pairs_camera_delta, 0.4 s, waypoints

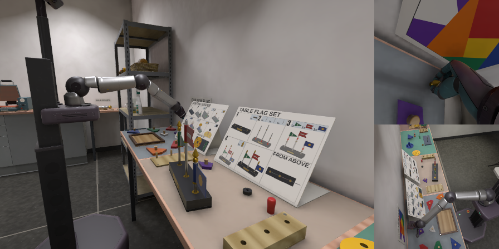R 23 56 1463, 2 99 11, 98 -4 20, 2, tips 15 33 124, 17 57 125, 6 44 70, -10 40 62, -21 40 55. Base. Camera 353, 0 -98 -19

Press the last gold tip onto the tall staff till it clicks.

position x=-6 y=-49 z=-10 grip=-2 thumb thumb_x=+1 thumb_y=+13 thumb_z=-4 index index_x=+1 index_y=-14 index_z=-5 middle middle_x=+0 middle_y=+0 middle_z=-5 ring ring_x=+0 ring_y=+1 ring_z=-4 little little_x=+0 little_y=+1 little_z=-3 | base forward=+0 left=+0 turn_left=+0.0
